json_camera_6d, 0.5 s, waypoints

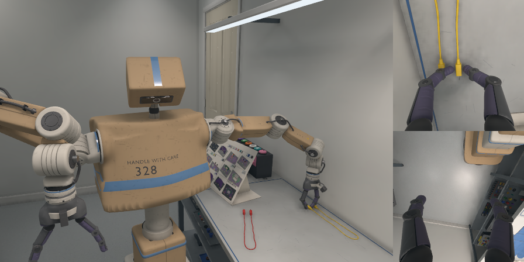R -290 286 608, 0 97 25, 89 -12 45, 126, tips 0 -74 146, 0 74 147. L 552 366 1303, 0 97 25, -93 9 -34, 17, tips 0 17 146, 0 -17 147. Base. Camera 699, 0 -97 -25
{"right": {"position": [-0.290, 0.286, 0.608], "rotation": [-0.461, -0.224, 0.858, 0.887, -0.118, 0.446], "gripper": 0.126, "thumb": [0.000, -0.074, 0.146], "index": [0.000, 0.074, 0.147]}, "left": {"position": [0.552, 0.366, 1.303], "rotation": [0.355, 0.236, -0.904, -0.935, 0.088, -0.344], "gripper": 0.017, "thumb": [0.000, 0.017, 0.146], "index": [0.000, -0.017, 0.147]}, "base": [0.000, 0.000, 0.000]}

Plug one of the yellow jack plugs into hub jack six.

{"right": {"position": [-0.290, 0.287, 0.608], "rotation": [-0.461, -0.224, 0.858, 0.887, -0.118, 0.446], "gripper": 0.126, "thumb": [0.000, -0.074, 0.146], "index": [0.000, 0.074, 0.147]}, "left": {"position": [0.552, 0.368, 1.303], "rotation": [0.356, 0.236, -0.904, -0.935, 0.090, -0.344], "gripper": 0.006, "thumb": [0.000, 0.011, 0.146], "index": [0.000, -0.012, 0.147]}, "base": [0.000, 0.000, 0.000]}
